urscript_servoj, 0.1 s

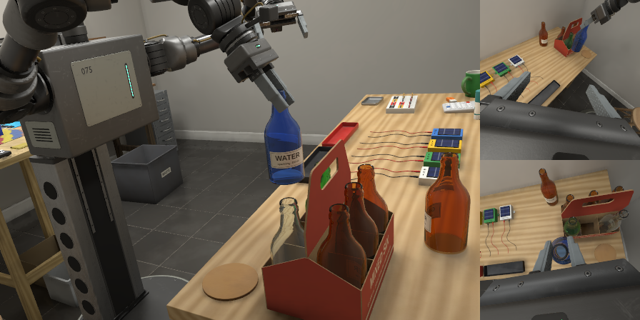R joints 121 13 -109 76 -68 3 -29, 707 -128 278, 55 4 -83, 7 -100 0, 29. L joints 97 61 -55 110 -70 18 -83, 547 267 362, 48 -67 -56, -82 -57 -2, 110. Torso joints 645. Camera 1002 -791 446, -49 80 -35, 87 48 -13
servoj([2.1043, 0.2307, -1.9096, 1.3345, -1.1858, 0.0492, -0.5134]) # right
rq_move(188) # right
servoj([1.6934, 1.0723, -0.9635, 1.9268, -1.2178, 0.3079, -1.4484]) # left
rq_move(0) # left
set_torso([0.645])

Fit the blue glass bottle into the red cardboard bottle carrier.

servoj([2.1272, 0.3454, -1.9330, 1.4242, -1.1853, 0.0427, -0.5137]) # right
rq_move(255) # right
servoj([1.6898, 1.0748, -0.9636, 1.9304, -1.2151, 0.3058, -1.4484]) # left
set_torso([0.646])
